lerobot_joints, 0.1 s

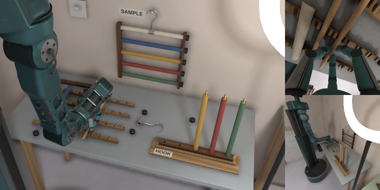R joints -47 1 95 40 -101 86, 225 261 747, 0 0 -100, 84 -54 0, 15, tips 0 -14 156, 14 8 153, -14 8 153. Torso joints 694. Base. Camera 139 -746 1759, 23 73 -64, 96 -29 2
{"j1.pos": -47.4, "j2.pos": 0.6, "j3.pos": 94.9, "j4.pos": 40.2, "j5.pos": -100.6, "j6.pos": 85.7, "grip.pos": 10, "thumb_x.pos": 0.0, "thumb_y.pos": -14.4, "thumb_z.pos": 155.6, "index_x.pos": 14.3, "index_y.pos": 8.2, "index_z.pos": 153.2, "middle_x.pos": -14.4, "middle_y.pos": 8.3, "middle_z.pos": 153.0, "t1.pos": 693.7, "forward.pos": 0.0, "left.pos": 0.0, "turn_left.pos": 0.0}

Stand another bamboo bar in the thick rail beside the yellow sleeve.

{"j1.pos": -47.3, "j2.pos": 0.6, "j3.pos": 98.4, "j4.pos": 40.6, "j5.pos": -103.3, "j6.pos": 88.0, "grip.pos": 0, "thumb_x.pos": 0.0, "thumb_y.pos": 0.6, "thumb_z.pos": 148.9, "index_x.pos": 5.5, "index_y.pos": 2.9, "index_z.pos": 148.7, "middle_x.pos": -5.0, "middle_y.pos": 2.9, "middle_z.pos": 148.3, "t1.pos": 693.7, "forward.pos": 0.3, "left.pos": 0.0, "turn_left.pos": 0.0}
